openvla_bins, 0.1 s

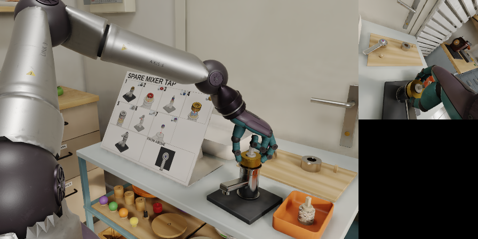R 180 93 765, 0 94 34, 99 -3 10, 43, tips 16 17 124, 24 76 125, 6 75 125, -10 43 56, -22 42 51. Base. Camera 462, -1 -95 -32

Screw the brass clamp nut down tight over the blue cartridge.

128 128 128 129 164 141 75 128 128 128 128 128 128 128 128 128 128 128 128 128 128 128 128 128 128
